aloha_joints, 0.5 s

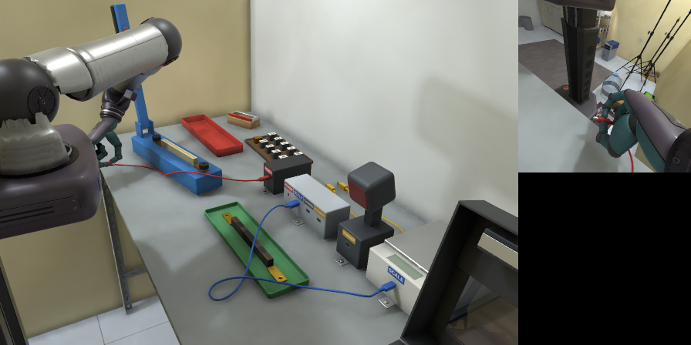R joints -38 85 57 68 142 -90 80, 213 404 59, 12 -37 -92, -95 -32 0, 0, tips 19 35 106, 23 56 107, 7 45 63, -10 43 56, -22 42 51. Torso joints 770. Base. Camera 127 -727 583, 38 80 -46, 90 -43 0
[-0.667, 1.485, 0.990, 1.182, 2.474, -1.566, 1.397, 0.00, 0.019, 0.035, 0.106, 0.023, 0.056, 0.107, 0.007, 0.045, 0.063, -0.010, 0.043, 0.056, -0.022, 0.042, 0.051, 0.770, 0.000, 0.000, 0.000]

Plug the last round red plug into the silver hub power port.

[-0.547, 1.380, 0.999, 1.326, 2.448, -1.675, 1.276, 0.00, 0.022, 0.046, 0.100, 0.021, 0.046, 0.102, 0.007, 0.044, 0.063, -0.011, 0.043, 0.056, -0.021, 0.041, 0.052, 0.770, 0.000, 0.000, 0.000]
